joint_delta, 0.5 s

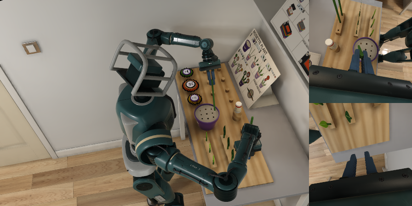R joints 100 48 -104 106 94 -82 -33, 448 -210 222, 0 0 -100, 100 -1 0, 22. L joints 75 74 -72 110 121 -72 -62, 406 233 283, -1 -65 -76, -100 4 -2, 7. Torso joints 465. Base. Camera 49 -960 1609, 2 65 -76, 98 -15 -10

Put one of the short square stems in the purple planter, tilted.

L457616506523559488388493 B500500500
